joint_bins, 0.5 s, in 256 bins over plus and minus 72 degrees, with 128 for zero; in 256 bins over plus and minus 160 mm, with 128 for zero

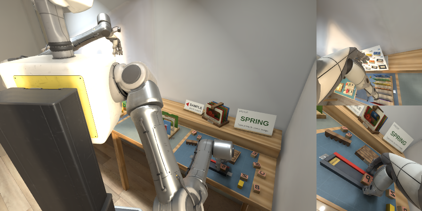R joints -46 24 24 121 31 -46 13, 198 -599 35, 4 0 -100, 88 -48 4, 48, tips 13 17 134, 26 81 135, 7 82 135, -11 45 65. L joints 85 39 -51 103 60 -102 72, 689 56 523, 0 0 -100, -100 0 0, 104, tips 9 10 133, 25 -112 135, 6 -113 135, -11 -113 131. Torso joints 840. Base. Camera -435 -365 701, 88 11 -45, 11 -99 -3

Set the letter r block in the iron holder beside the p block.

140 123 139 127 111 108 151 140 128 129 128 128 130 128 128 129 128 128 128 131 128 128 128 128 128 128 128 255 128 128 128 128 128 128 128 128 128 128 128 128 128 128 128 128
